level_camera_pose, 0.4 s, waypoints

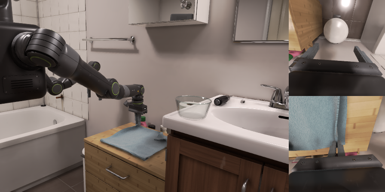R -26 438 1243, 4 100 6, -76 -1 65, 4. L -330 324 1427, 0 100 0, -77 0 64, 110. Camera 479, 1 21 98, 100 -3 0
R493610561504600506424499565004 L418581607500600500423500564110

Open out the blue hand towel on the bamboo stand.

R495614563507599512421498561006
